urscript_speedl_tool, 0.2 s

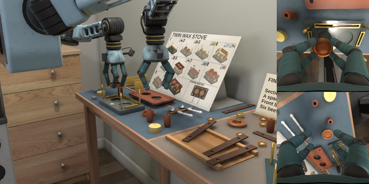R 51 236 927, 0 100 0, -99 0 -12, 46, tips 19 -31 131, 19 31 131, -19 31 131, -19 -31 131. L -99 271 1109, -1 100 1, 53 1 -85, 27, tips 19 22 130, 19 -22 130, -19 -22 130, -19 22 130. Base. Camera 1179, -1 27 96, 100 3 0

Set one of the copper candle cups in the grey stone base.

speedl(in_tool([0.000, 0.000, 0.000, 0.00, 0.00, 0.00]), a=5) # right
rq_move(150) # right
set_thumb([0.000, 0.000, 0.000]) # right
set_index([0.000, 0.000, 0.000]) # right
set_middle([0.000, 0.000, 0.000]) # right
set_ring([0.000, 0.000, 0.000]) # right
speedl(in_tool([0.000, 0.008, 0.058, 0.00, 0.01, -0.02]), a=5) # left
rq_move(228) # left
set_thumb([0.000, 0.000, 0.000]) # left
set_index([0.000, 0.000, 0.000]) # left
set_middle([0.000, 0.000, 0.000]) # left
set_ring([0.000, 0.000, 0.000]) # left
set_base([0.000, 0.000, 0.00])
